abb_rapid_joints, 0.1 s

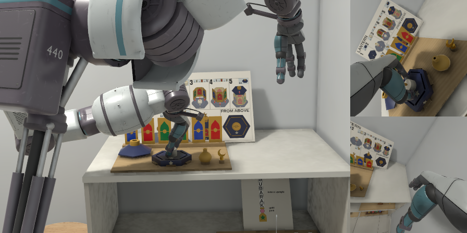R joints -10 135 24 124 72 -40 78, 664 -258 327, 0 0 -100, 100 0 0, 119, tips 21 -14 152, 30 130 154, 6 130 154. L joints 61 30 -53 108 6 -104 51, 697 155 50, -6 34 -94, -98 -20 -1, 18, tips 22 -30 153, 23 -82 155, 8 -55 78. Torso joints 487. Base. Camera -665 -644 513, 85 49 -21, 49 -87 -4
T_ROB_R: MoveAbsJ [-9.6,134.6,23.7,123.7,71.5,-40.1,77.9], vmax, fine, tool0;
T_ROB_R: g_MoveTo 119.0;
T_ROB_R: Set_thumb [21.3,-13.6,151.9];
T_ROB_R: Set_index [29.9,129.7,153.6];
T_ROB_R: Set_middle [5.8,130.3,154.5];
T_ROB_L: MoveAbsJ [60.6,30.2,-53.4,108.2,6.4,-103.9,51.4], vmax, fine, tool0;
T_ROB_L: g_MoveTo 18.3;
T_ROB_L: Set_thumb [21.9,-30.2,152.9];
T_ROB_L: Set_index [22.8,-82.3,154.6];
T_ROB_L: Set_middle [8.5,-55.5,78.2];
Set_torso [486.8];
Set_base [0.0,0.0,0.0];

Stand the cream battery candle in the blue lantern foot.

T_ROB_R: Set_thumb [21.2,-13.5,151.9];
T_ROB_R: Set_index [30.0,129.5,153.6];
T_ROB_R: Set_middle [5.7,130.2,154.5];
T_ROB_L: MoveAbsJ [60.6,30.1,-53.4,108.1,6.5,-103.9,51.3], vmax, fine, tool0;
T_ROB_L: g_MoveTo 3.2;
T_ROB_L: Set_thumb [22.9,-41.3,150.9];
T_ROB_L: Set_index [24.6,-70.9,151.9];
T_ROB_L: Set_middle [8.5,-55.5,78.1];
Set_base [0.0,-0.1,0.0];
